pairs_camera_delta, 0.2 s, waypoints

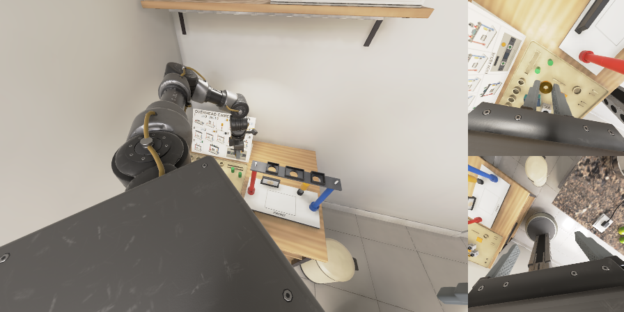R 340 237 188, 0 66 75, 53 63 -56, 110. L 20 -11 847, 0 66 75, 8 75 -66, 25. Base. Head 58 49. Camera 833, 0 -66 -75

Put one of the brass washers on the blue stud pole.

R: position x=+0 y=+0 z=+0 | L: position x=+49 y=-13 z=-29 rotation rx=-0.1 ry=-0.2 rz=+0.1 grip=-24 | base forward=+0 left=+0 turn_left=+0.0 | head pan=-0.1 tilt=+0.0
